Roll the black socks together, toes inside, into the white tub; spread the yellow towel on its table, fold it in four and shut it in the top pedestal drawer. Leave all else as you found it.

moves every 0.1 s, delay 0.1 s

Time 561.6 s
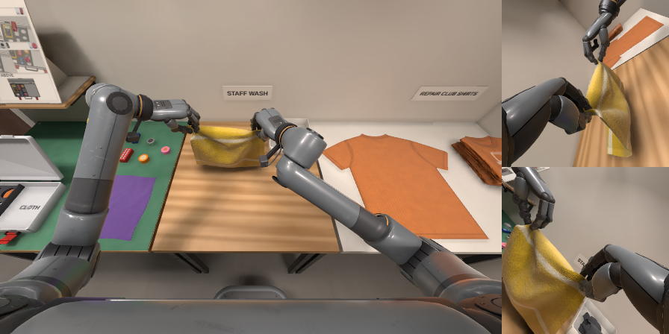C552 R507601363478584549465446576002t516541621i525560625m506558625r486542557e591605270 L453601365517595527413527459000t518456620i525440625m506441624r487447621e408603272 E500553

R501537464502502501500 L500536466502499505500
R501537464502502501500 L501536465502500504500
R500537464502502500500 L501536465503500504500m500510496
R500537465502502500500 L501537465503499505500t503477489
R500537465502502501500 L500537466502499505500e508505451
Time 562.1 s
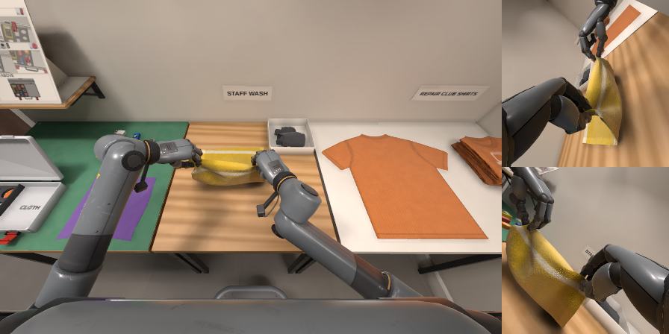C552 R507624342479582554469442576002t516541621i525560625m506559625r486542557e588614237 L453623345508594533412522459000t518456620i525440625m506442625r487447621e408612240 E500553

R500537464502502501500e485501445 L501536466502499504500i498521492r500501500
R501536465502502501500e480497444 L501535466503500504500
R501533466 L500533466502500504500t503476488
R500530468500501500500 L500530468501499503500m500511495r500501500
R500524472499501499500e485490466 L500524473i498521491
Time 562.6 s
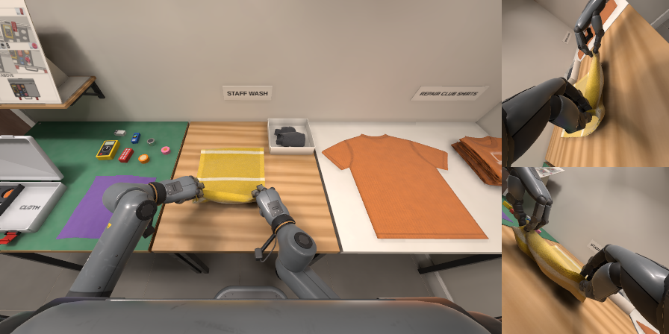C552 R507642323479580556472440575002t516541621i525560625m506559625r486542557e576612207 L453642326501593537411518458000t518456621i525440625m506442625r487447621e413610216 E500553

R500518476498500499500e497491480 L500518477499500501500i498522491
R501515479498500499500e501491485 L500515479
R501513481497500499500t505525488r500501500e502492487 L500513480
R501508487t504519492i499484494m500486493r500500502e503495493 L500508487499500500500t502481492i499518493m500509496r500499500
Rt502505499i499493498m500495497r500499505e502498497 L500503495t500496498i499508496m500503498r500496500
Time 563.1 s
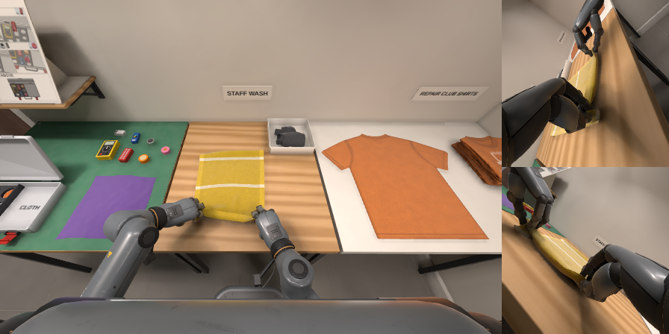C552 R506650312481583553472444578002t516541621i525560625m506559625r486543557e575607199 L453649316500593536411517458000t518457621i525441625m506442625r487448621e414606204 E500553

Rt501493502i500500499m500502499r500496508 Lt499509502i500499499m500497500r499493499
Rt501491502i500501499m500503499r500498507 Lt499512502i500498499r499492499
Rt500490502i500502499m500503499r500499505 Lt499512503m500497500r499494500
Rm500502500 Lt500507501
Rt500498500 Lt500502500
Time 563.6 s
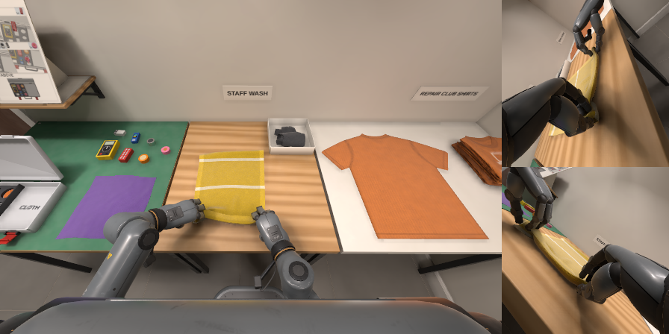C552 R507650312481583553472444578014t517531624i525562624m506562624r487540566e575607199 L453649315500594535411516458014t517469624i525439624m506438625r486439621e415606204 E500553

Rt500498500i500503500m500503500 Lt500501500i500498501m500499500r500498500
Lt500502500i500497500m500497500r500496500
hold
hold
Rt500497500i500503500m500502500 Lt500501500i500498500r500499500
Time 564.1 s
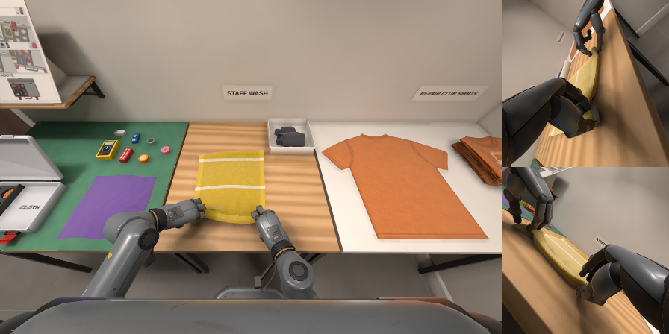C552 R507650312481583553472444578019t517529623i525564624m506565624r487540566e575607199 L453649315500594535411516458019t517471624i525436624m506435625r486435621e415606204 E500553

Rt500496500i500504500m500503500 Lt500503500i500496500m500497500r500497500
hold
hold
R500500499t500496500i500502500m500503500 L499499500r500499500
R504497493t500494500i500503500m500504500 L493496497t500504500i500497500m500496500r500496500
R509492488i500502500m500503500 L486492495t500502500i500499500m500498500r500499500
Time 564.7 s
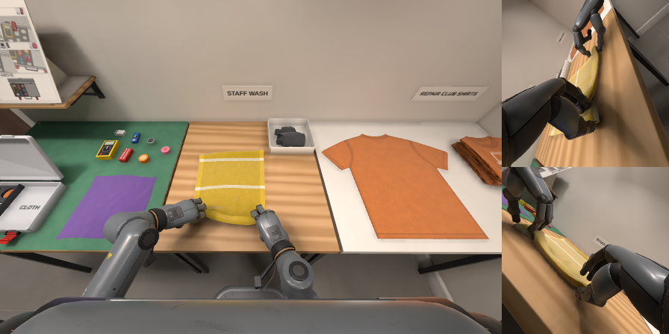C552 R507649311481583553472444578025t517526623i525569624m506568624r487540566e575607199 L453649315500594535411516458025t517474624i525432624m506432625r486432621e414605204 E500553

R514488490497500499500t500495500i500503500m500503500 L482489495498497499500t500505500i500496500m500495500r500496500
R517486496494499497500t500498500 L480487499496493499500
R517486505491498496500 L481487504493489498500i500497500
R517488512488496494500 L484488508492487498500
R517489515486496494500 L486488510492486498500
